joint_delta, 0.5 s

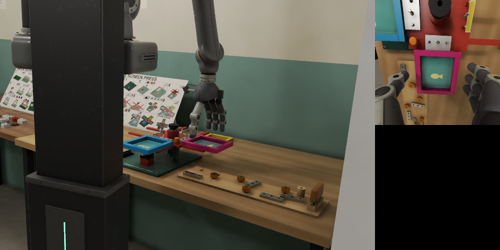R joints 17 47 -6 121 15 15 -28, 460 -163 944, 0 0 -100, 97 -26 0, 137, tips 0 -81 176, 30 79 178, 0 79 178, -30 79 178. Torso joints 974. Base. Camera -848 -532 1267, 92 31 -22, 33 -94 5

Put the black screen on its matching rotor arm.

R500500500500500500500501t500500501i500500500m500500500r500500500 B573500500
